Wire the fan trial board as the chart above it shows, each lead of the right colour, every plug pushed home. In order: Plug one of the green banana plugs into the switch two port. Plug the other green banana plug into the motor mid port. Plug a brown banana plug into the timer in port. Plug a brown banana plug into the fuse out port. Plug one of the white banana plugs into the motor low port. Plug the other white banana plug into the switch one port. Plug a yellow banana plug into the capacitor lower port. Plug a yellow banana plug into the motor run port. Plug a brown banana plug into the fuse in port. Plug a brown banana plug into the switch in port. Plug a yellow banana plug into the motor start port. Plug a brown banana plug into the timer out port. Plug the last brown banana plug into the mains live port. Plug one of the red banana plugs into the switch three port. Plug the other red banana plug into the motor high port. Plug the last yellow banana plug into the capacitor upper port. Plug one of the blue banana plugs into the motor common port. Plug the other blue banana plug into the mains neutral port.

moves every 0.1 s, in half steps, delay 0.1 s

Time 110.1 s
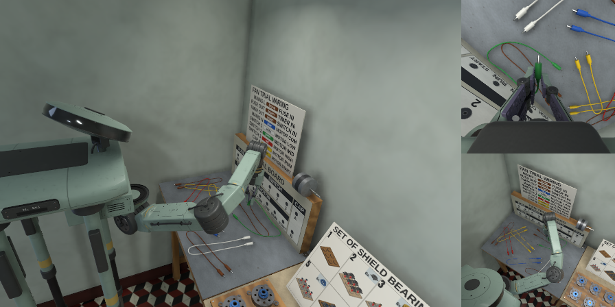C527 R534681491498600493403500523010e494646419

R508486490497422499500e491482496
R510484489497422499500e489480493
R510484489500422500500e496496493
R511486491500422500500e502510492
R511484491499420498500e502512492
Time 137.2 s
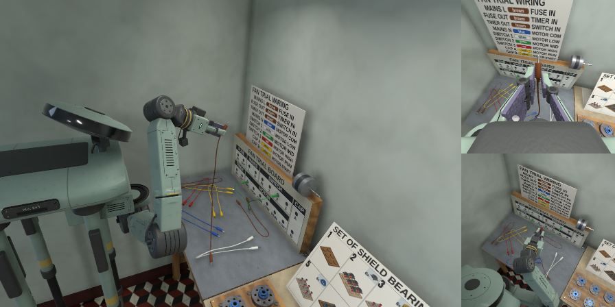C527 R496586464570541559564500424011e465640386

R481494590504476495500
R475532615493480507500
R472544618487482510500
R474554620484484512500
R479558617482488516500e525466560
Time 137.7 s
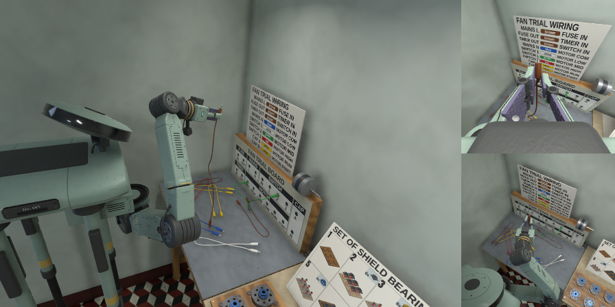C527 R491583487558535573579500438011e473637395

R485564616478496518500
R491570614476502518500e524456580
R497576613474508519500e543466610
R501580608473514521500e539470619
R504582606473520524500e531476629
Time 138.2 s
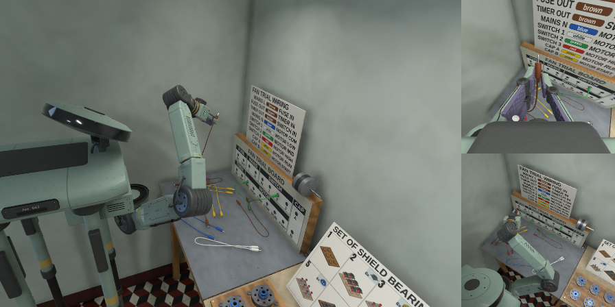C527 R487603521548561563579500439010e483625422

R508584603471524525500e533490644
R512588603472526527500e529504649
R515590599473528529500e516508639
R517592595476528529500e504510624
R521596595477528531500e496516615
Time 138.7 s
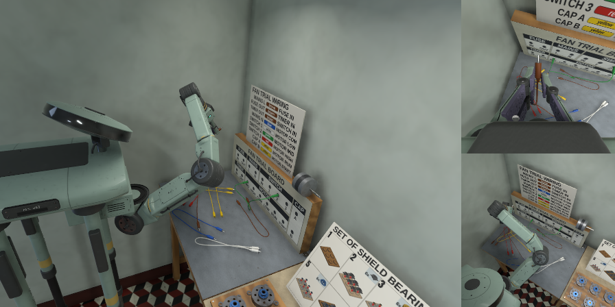C527 R490624545542583536565500424010e488624453

R527598592480526529500e497528608
R529602588484524527500
R534604578489520524500
R543610570491518520500
R553614552496510512500
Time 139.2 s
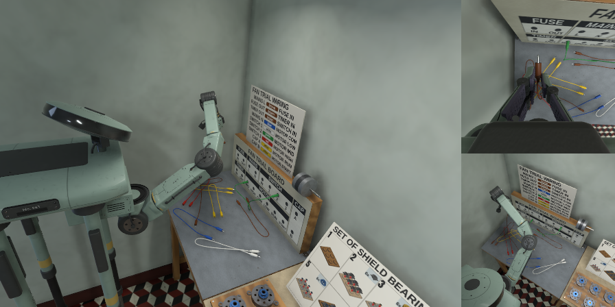C527 R497653571522597510545499410010e487635485

R556620533
R548622520
R535620514
R521606508e525544487
R514588503
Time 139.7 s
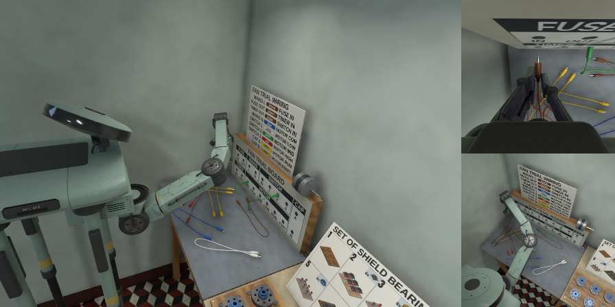C527 R508681578519598508542499409010e493648487

R507562500
R503540501
R503520501
hold
hold
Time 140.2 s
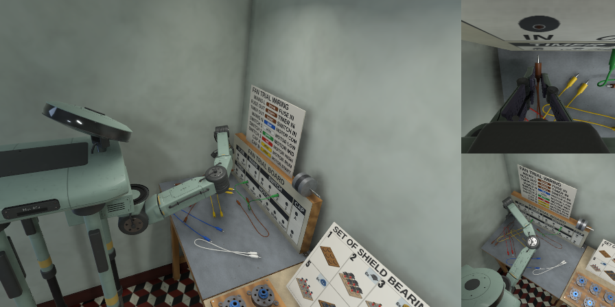C527 R510697579519598509542500409010e496654485

hold
hold
hold
hold
hold
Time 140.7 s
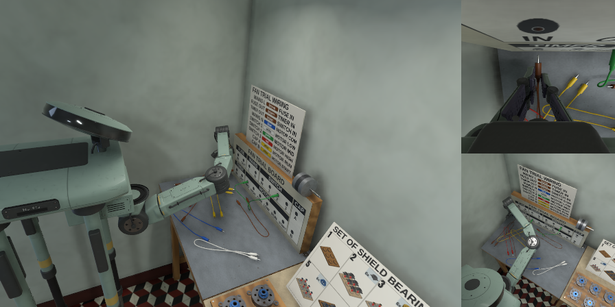C527 R510696579519598509542500409010e496654485

R503498501498502504500
R507498503495502510500
R509498506495500510500
R509500506
R509500504
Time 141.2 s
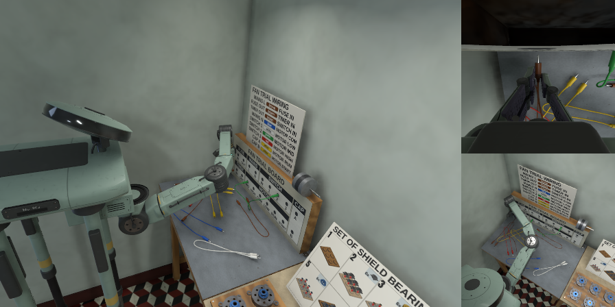C527 R511696580513599506541500409010e495655488

R509500504
R510500505
R510500505
R512500504502500496500
R512500504505500492500
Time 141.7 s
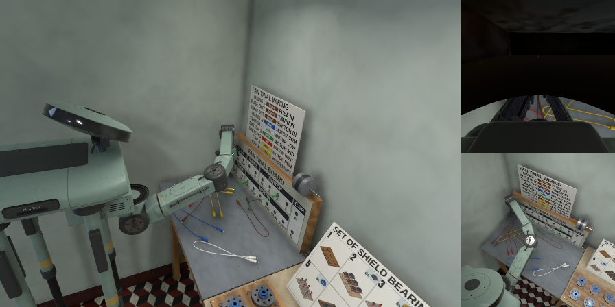C527 R513696581513599505542500409010e494655490

R512500504505500492500
R515500505503500493500
R518500506503500493500
R518500506
R515500505502502496500
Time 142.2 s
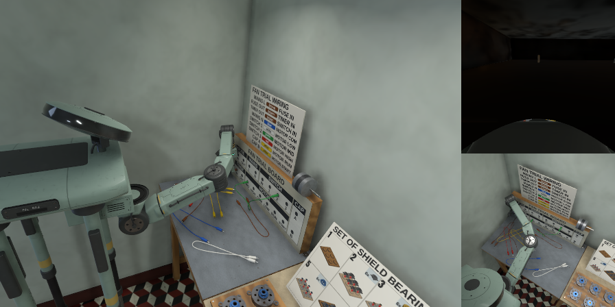C527 R515696582517598508542500409010e494655489

R518500506
R514500503
R511500503
R507500500
R504500500
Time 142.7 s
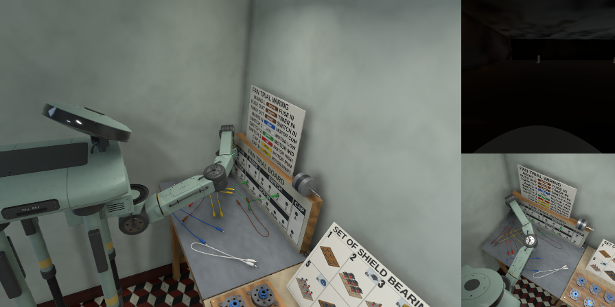C527 R515696582517598508542500409010e495655489

R503500498
hold
hold
hold
hold
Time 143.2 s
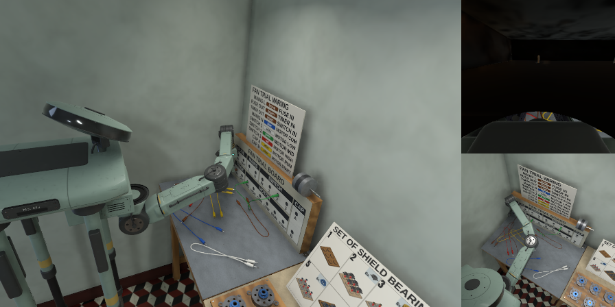C527 R515696582518598509542500409010e495655488

hold
hold
R500500500500500500500
hold
hold
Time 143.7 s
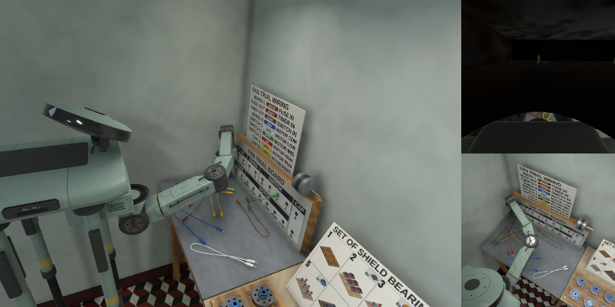C527 R515696582518598509542500409010e495655488

hold
hold
R500500500500500500515
hold
hold
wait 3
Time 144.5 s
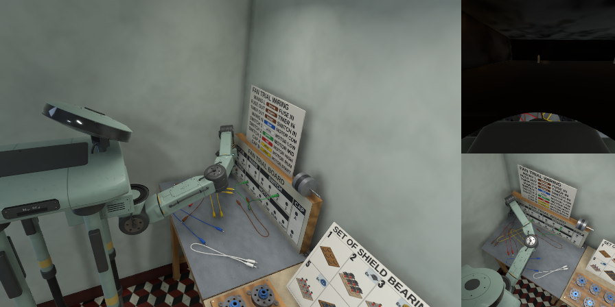C527 R515696582518598509542500409025e495655488

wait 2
R501484497500502500515
R501464497
R496434498
R492414495
R483396484500508500500
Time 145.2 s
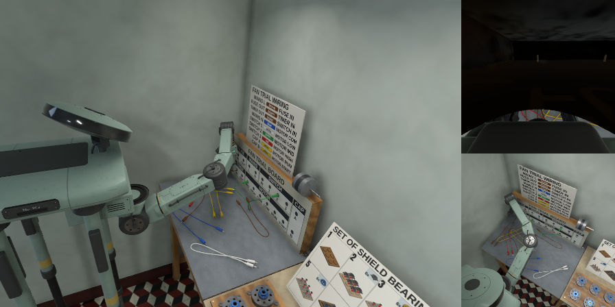C527 R515689581518598509541500409040e493651489

R475404468498520501500
R459436441498542501500
R447480415498564501500
R443508401498576501500
R444518398499580503500
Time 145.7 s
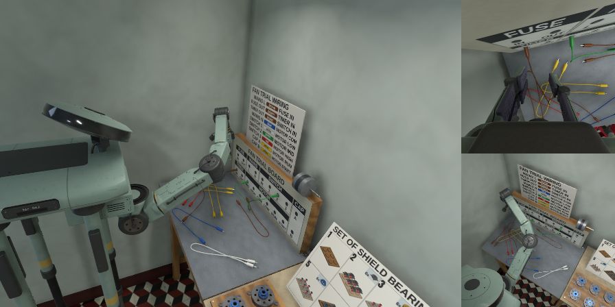C527 R505670567519598502507501400041e492639478

R442520399500580504500
R443520401499578506500
R443520397499580506500
R443520397499578506500
R442520399500578504500e500492417
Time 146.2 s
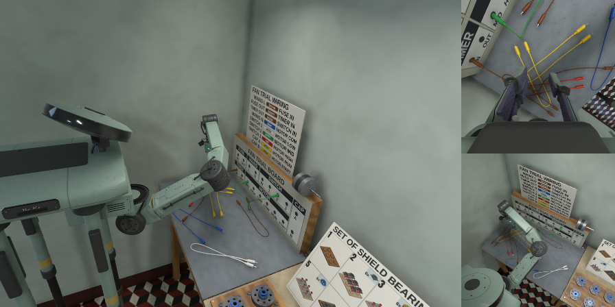C527 R491675543515598491445501416041e494635461

R442522399500578504500e504508420
R445520400500578504500e498504414
R444520396500580504500e495508409
R442518395500580504500e490512405
R444520398502578503500e474504398
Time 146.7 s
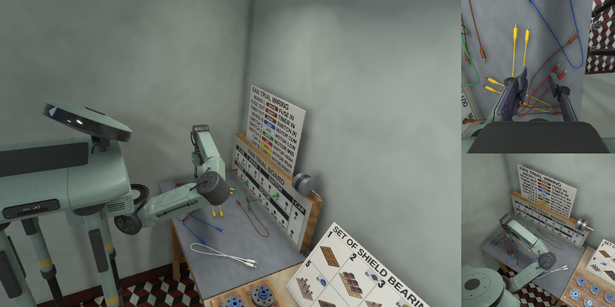C527 R476679516505599486404501473040e493634438

R445524400501576502500e472512398
R446528406499572503500e476526404
R457540423499558503500e474526417
R470546448499540503500e477518437
R484542470499522503500
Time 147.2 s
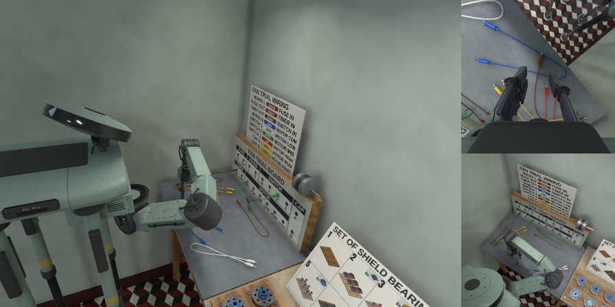C527 R461688490496599488408501539041e485639409

R493532488499510503500
R499518498
hold
hold
hold
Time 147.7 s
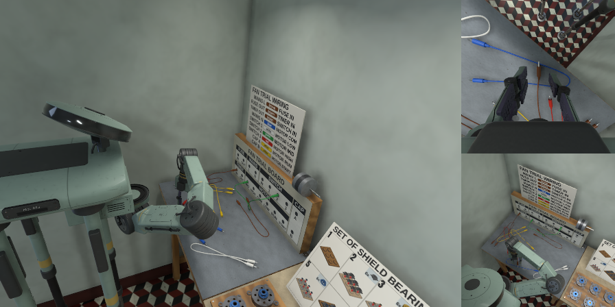C527 R460694488494599489411500546041e485641407

R502508511501500497485
R504518521501498497500
R502532527e536528534
R504546526500496500500e543546535
R503556517e530538521
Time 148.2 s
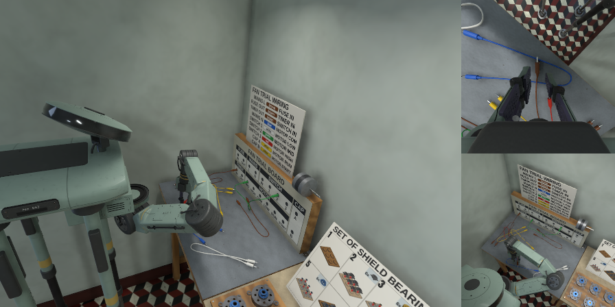C527 R460699492495599489410500544025e489643412

R500556504502500499500
R499544498
R500530500
R500516500
R498508501
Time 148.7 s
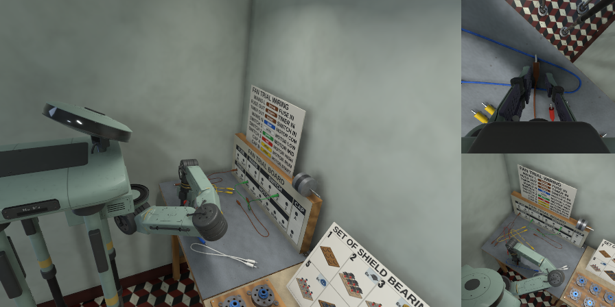C527 R461710493495599489410500544025e493649414

R500502500
hold
hold
R500500500500500500474
hold
hold
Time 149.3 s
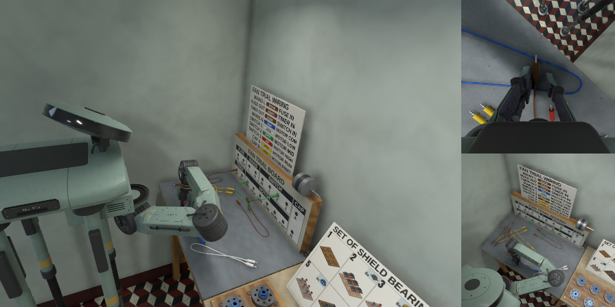C527 R461711493495599489410500544024e493650414

hold
hold
hold
hold
hold
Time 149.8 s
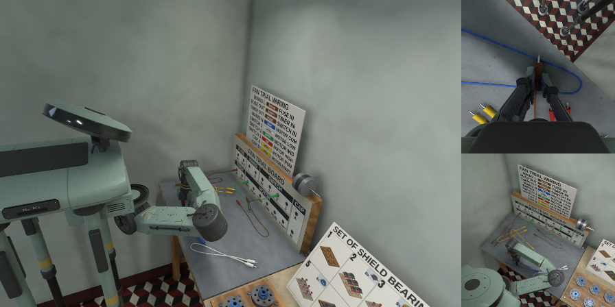C527 R461711493495599489410500544011e493650415

hold
hold
R498484501500498500500
R500464507500494500500
R504438526500482500500
R510422546498468501500
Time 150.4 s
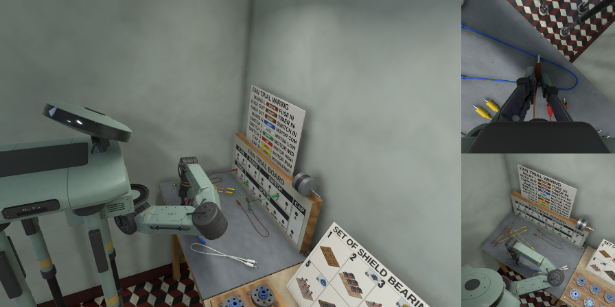C527 R461706494496599489409500541011e493648415

R518418574497450502500
R525420597497434499500
R530430613497424499500
R532436616499420498500
R533440614499420498500
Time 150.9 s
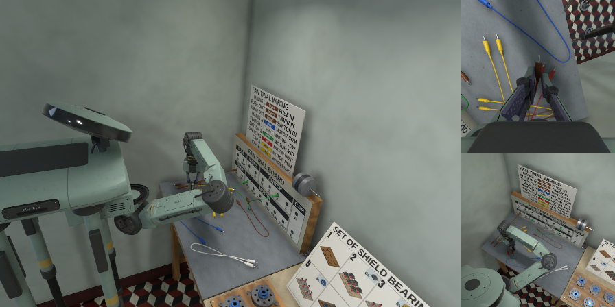C527 R467685518501599486401499487011e498643440

R532438612498420497500
R529434611497420495500e473466604
R527434608499420494500e462456590
R527430601499420494500e456454577
R528426598499418494500e450454571
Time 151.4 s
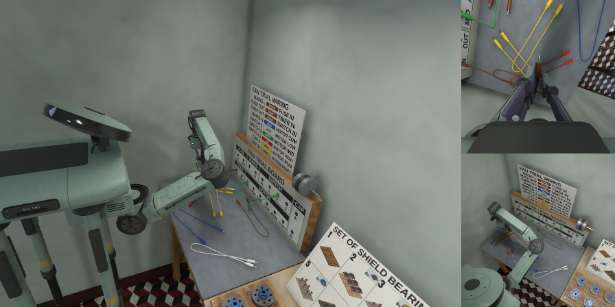C527 R474668546513599488434499425011e494637470

R529424595500418493500e448456563
R532428589502418492500e452468558
R545442576502418492500e468486543
R561464556503422493500
R584506521501432497500
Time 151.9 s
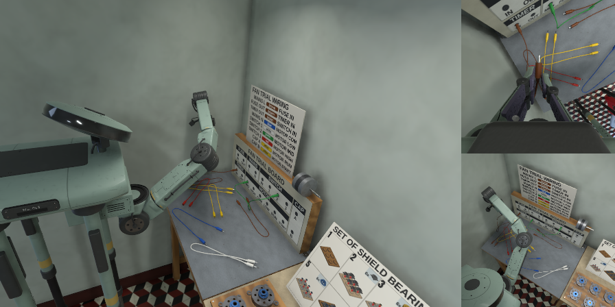C527 R485649570522598502509500400011e482629488

R603544488500446500500
R605568465499464503500
R596574461500476504500
R576570474499486503500
R560558486498492501500
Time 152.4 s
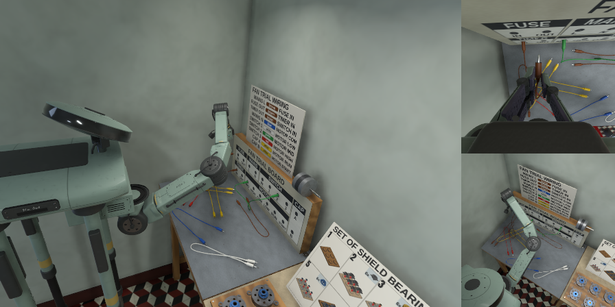C527 R509663564518598509539501408011e493639477

R540542496498496501500
R525528503
R512514504
hold
hold
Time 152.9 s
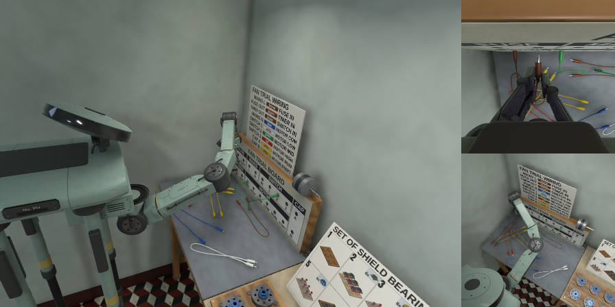C527 R516672563517598508542500409011e496645475

hold
hold
R504498502499500506500
R507496503495500510500
R508498505495500510500
R509498506
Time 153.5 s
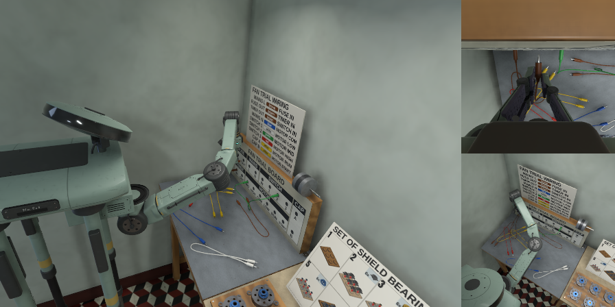C527 R517671564512599506542500409011e496645477

R510500505
R511500503
R509500504
R510500505501500497500
R510500505502500496500
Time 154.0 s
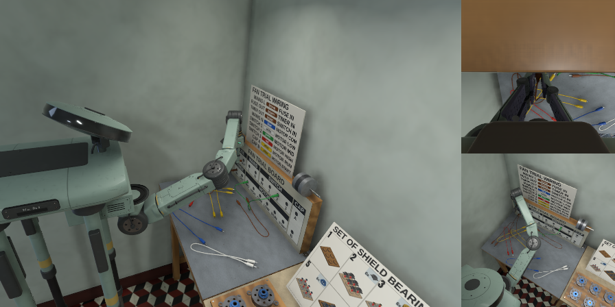C527 R520671565511599506542500409011e495645480

R510502505505500492500
R510502505505500492500
R512500504503500493500
R516500507
R517500508502500496500
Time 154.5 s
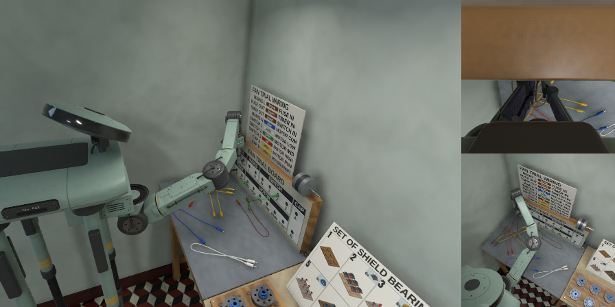C527 R521671566515599507542500409011e495645479

R514500508
R513502506
R512502504
R508502502
R504502502
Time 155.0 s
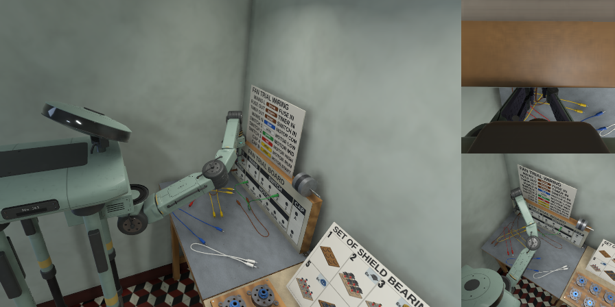C527 R522671566515599507542500409011e494645480

R500502500
R500502500
hold
hold
R500502500500500500515
hold
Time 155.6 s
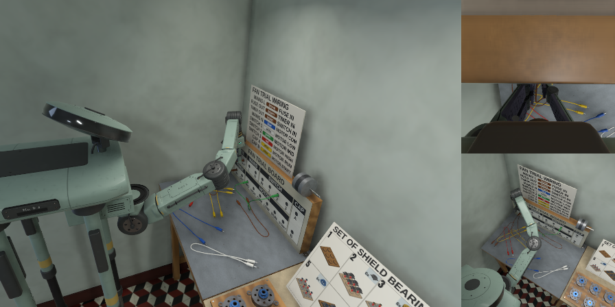C527 R522671566517598508542501409010e495645479

hold
hold
hold
hold
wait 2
R493486493500500500515
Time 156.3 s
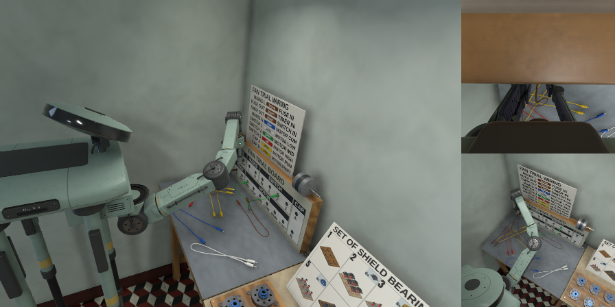C527 R522672566517598508542501409026e495645479

R486470481500502500500
R481458455500506500500
R485458427500512500500
R496472399499516503500
R509490382499520503500
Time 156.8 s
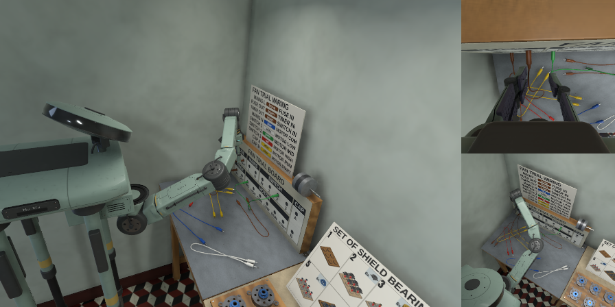C527 R518663554517598508536501407041e496640465

R517506376498522504500
R519514375498522504500
R519520375498522504500
R519522375498522504500
R519526375499522503500e481508387
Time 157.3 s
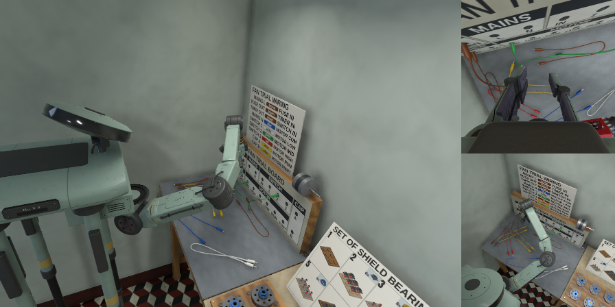C527 R523666522517599504518501402041e497643436

R517528376499520503500e470502387
R518528378498520504500
R519530380498522504500
R519530380499522503500e451504406
R518530378499522503500e442498407
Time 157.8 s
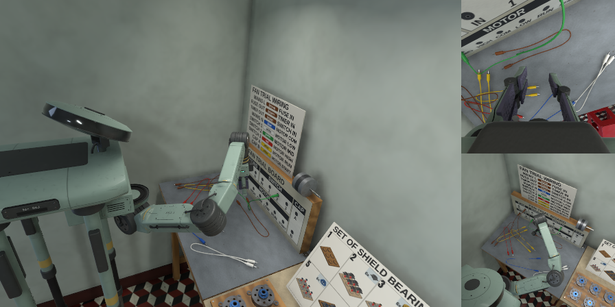C527 R527673490515599501498501400041e488646407

R518526378499522503500e444508417
R519528380499520503500
R520528377499520503500
R518524381499522503500e438502438
R517526383499522503500e433492445
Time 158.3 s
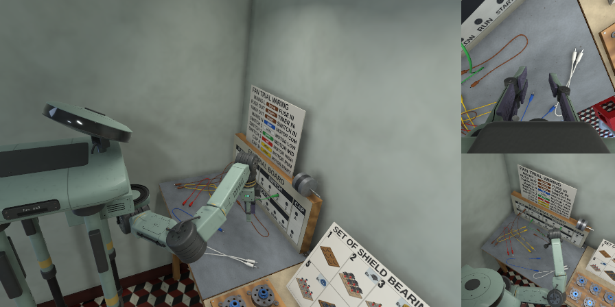C527 R532680460513599499481501402041e476650390

R516530386498520501500e444506452
R513540412498514501500e462524462
R511548434498512501500
R506542464
R502530485
